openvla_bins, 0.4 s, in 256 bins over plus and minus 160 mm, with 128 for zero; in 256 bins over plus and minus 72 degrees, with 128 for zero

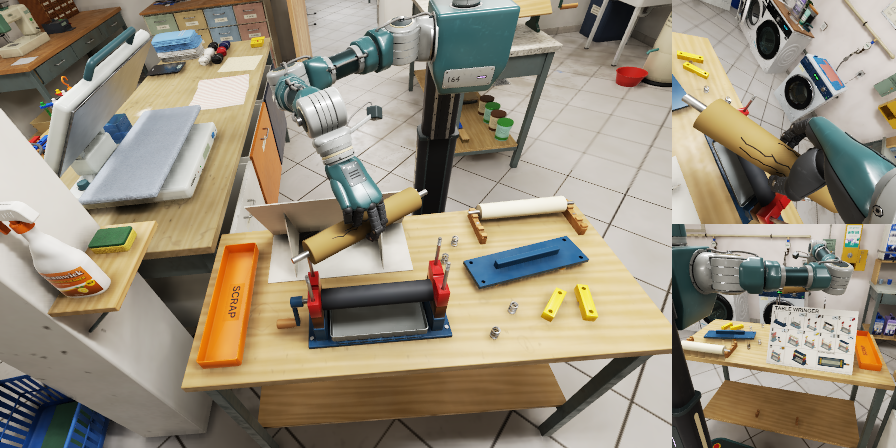R 55 -2 676, 5 69 73, 54 59 -60, 43, tips 15 18 124, 24 76 126, 6 76 125, -10 43 56, -22 41 51. Base. Camera 1630, -10 -70 -71

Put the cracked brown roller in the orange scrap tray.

120 119 138 127 105 109 75 128 126 129 128 130 128 128 128 128 128 128 128 128 128 128 128 128 128
